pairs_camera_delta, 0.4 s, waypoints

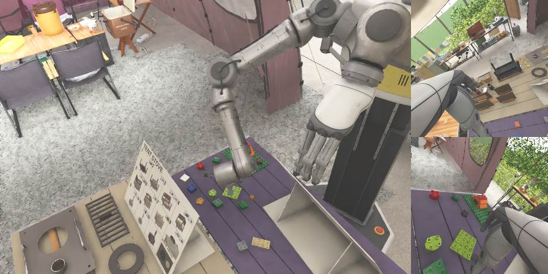R 116 195 1246, 9 72 69, 41 -66 63, 36, tips 13 14 126, 16 87 127, 7 47 81, -11 43 71. L 218 31 589, 8 74 67, 68 -53 51, 104, tips 9 10 133, 25 -112 135, 7 -113 135, -11 -113 131. Base. Camera 1057, -7 -74 -67

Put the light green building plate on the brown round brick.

R: position x=-6 y=+23 z=+45 rotation rx=-1.1 ry=-0.3 rz=+0.1 grip=-7 thumb thumb_x=+1 thumb_y=+5 thumb_z=-2 index index_x=+0 index_y=-4 index_z=-2 middle middle_x=+0 middle_y=+0 middle_z=-3 ring ring_x=+0 ring_y=+0 ring_z=-3 | L: position x=+0 y=+0 z=+0 | base forward=+0 left=+0 turn_left=+0.0
